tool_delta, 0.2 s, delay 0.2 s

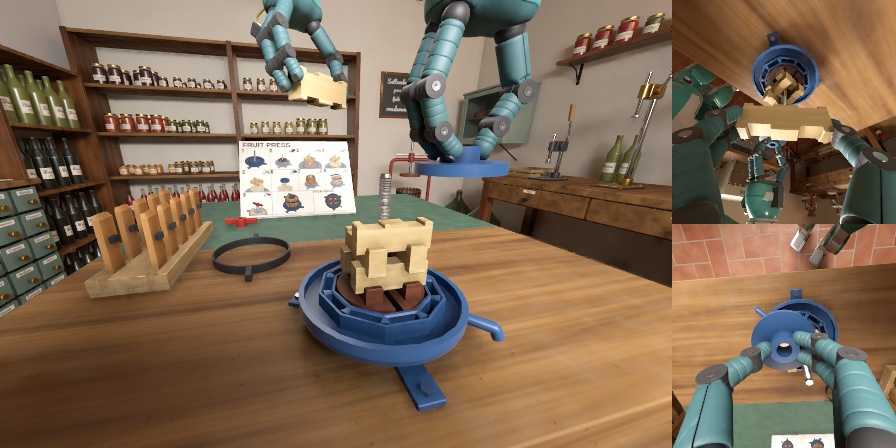R 116 -5 238, 1 100 0, -98 1 -21, 23, tips 0 -22 145, 12 17 146, -12 20 147. L -25 -84 376, 30 93 -23, 60 1 80, 90, tips 0 55 146, 12 -52 147, -12 -52 147. Base. Head 24 17. Camera 242, 0 30 96, 100 0 0

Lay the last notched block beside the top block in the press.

R500500498500500500485t500519492i500485494m500482493 L491516594517500543485t500475498i500518499m500519499 B500500500 E499500
